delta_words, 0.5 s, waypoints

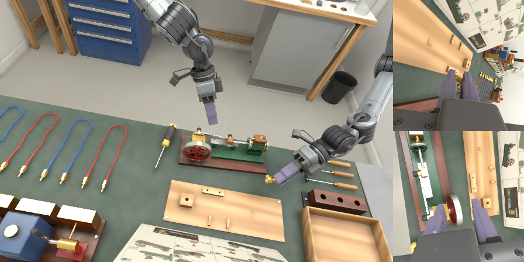R 120 541 475, 34 86 -39, -6 -39 -92, 42. L 339 628 321, -74 53 -42, -56 -83 -4, 12. Base. Camera 768, 10 79 60, 99 -13 0

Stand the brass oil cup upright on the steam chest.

R right 57 up 12 near 9 tipnear 22 ccw 47 tipleft 9 L right 32 up 47 away 84 tipaway 40 ccw 8 tipleft 29 close 11 B500500500
